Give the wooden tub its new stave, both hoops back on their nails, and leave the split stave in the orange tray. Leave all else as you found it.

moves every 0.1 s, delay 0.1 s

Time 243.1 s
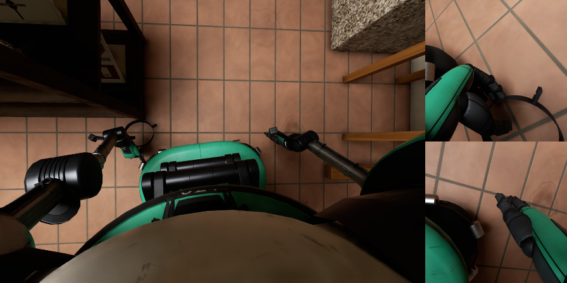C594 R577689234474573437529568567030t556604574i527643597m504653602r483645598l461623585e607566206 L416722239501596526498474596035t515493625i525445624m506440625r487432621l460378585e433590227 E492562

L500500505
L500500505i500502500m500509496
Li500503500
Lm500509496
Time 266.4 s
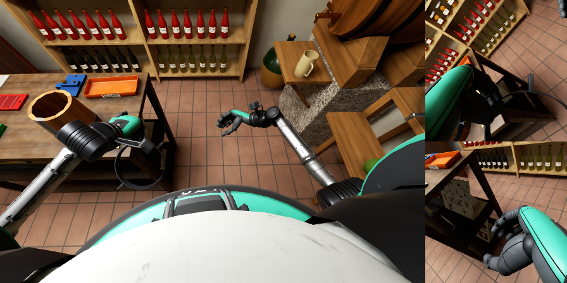C563 R509653345427559466469515594040t515520624i521574625m504574625r487575622l472577609e573599261 L443619311489599502487500401000t517459622i520447619m504449623r489454614l460378585e394583219 E492562

R485465515509498509500 L510480517510518500500
R485464514509498509500 L510480517510518500500
R486464513509497509500 L510480516510518499500
R486463512509497509500 L509480516510517498500
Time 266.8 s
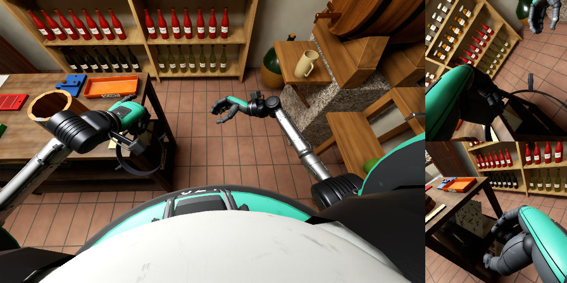C563 R503639352421554471465499594040t515520624i521574625m504574625r487575622l472577609e570599263 L447611318490598518463513408000t517459622i520447619m504449623r489454614l460378585e390579222 E492562

R487463512509497508500 L508480515511517497500
R488462511509498508500 L509479515511517497500
R489461510509498509500 L509479515511517496500
R489462508509498509500 L509478515510517496500
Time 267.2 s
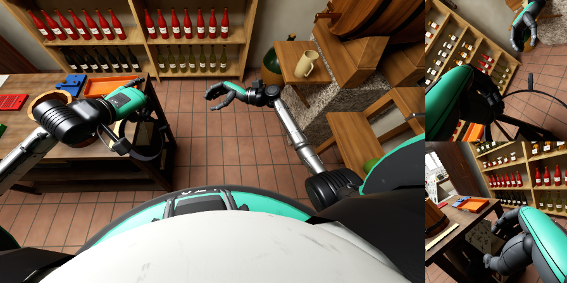C563 R497623357417549474462483591040t515520624i521574625m504574625r487575622l472577609e567598266 L452603325499594534442527423000t517459622i520447619m504449623r489454614l460378585e385574225 E492562

R490462508509498509500 L508478514510517495500
R491461507509498509500e499496509 L508478513510517494500
R492460506509497509500e504495510 L507478512510516493500
R493460505510498508500e501495510 L507478512510516493500
